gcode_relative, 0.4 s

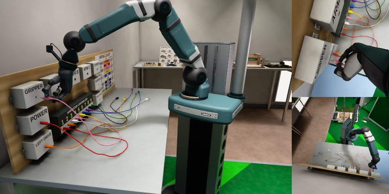R 611 -331 259, 82 -9 -56, -57 -20 -80, 1, tips 19 34 107, 19 56 109, 6 44 66. Base. Camera 943 378 491, -76 -58 -31, -60 80 -1

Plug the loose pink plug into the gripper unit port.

G91 G1 X7.1 Y-15.1 Z0.7 A-0.2 B2.0 C2.4 S0.0
